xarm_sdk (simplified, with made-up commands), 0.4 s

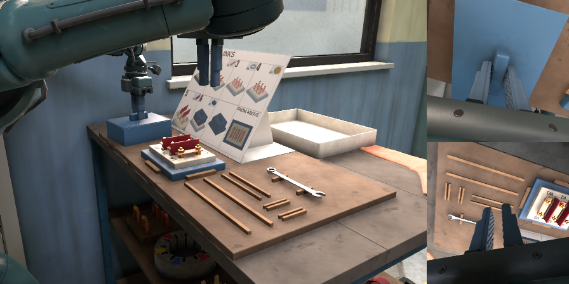R 430 -137 259, -1 -1 -100, -50 87 0, 13. L 463 343 87, 0 0 -100, 13 -99 0, 19. Base. Camera 79 -711 355, 50 81 -31, 85 -53 0
right.set_servo_cartesian([429.8, -136.6, 259.3, 180.0, -0.6, -150.1])
right.set_gripper_position(97)
left.set_servo_cartesian([463.4, 342.7, 87.5, 179.9, 0.1, 7.3])
left.set_gripper_position(148)
base.move(0.0, 0.0, 0.0)

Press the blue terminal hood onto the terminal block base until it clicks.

left.set_servo_cartesian([463.4, 342.7, 92.5, 179.9, 0.1, 7.3])
left.set_gripper_position(2)
base.move(-0.1, -0.2, 0.0)
